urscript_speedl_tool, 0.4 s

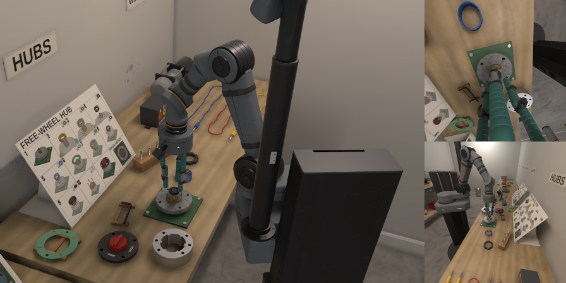R -58 913 1147, 0 100 0, 98 0 20, 40. Base. Camera 1013, 4 55 84, 100 -7 0

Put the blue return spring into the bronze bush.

speedl(in_tool([0.200, 0.074, -0.012, 0.01, 0.01, -0.09]), a=5)
rq_move(105)
set_base([0.000, 0.000, 0.000])
